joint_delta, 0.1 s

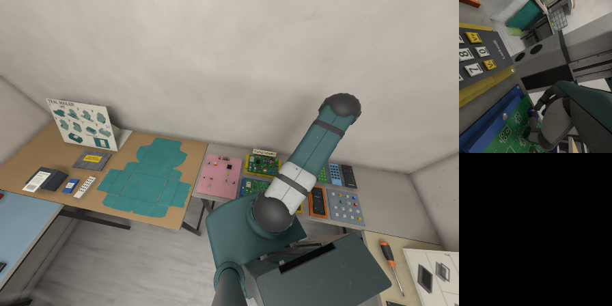R joints 57 58 129 36 143, 159 -139 825, 20 35 -91, -88 48 -1, 8, tips 18 30 106, 18 63 108, 6 43 73. Torso joints 745. Base. Camera 6 150 1684, 51 -18 -84, -32 -95 0

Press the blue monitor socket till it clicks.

R499487507506500499t500500500i499499500m500500501 B500500500
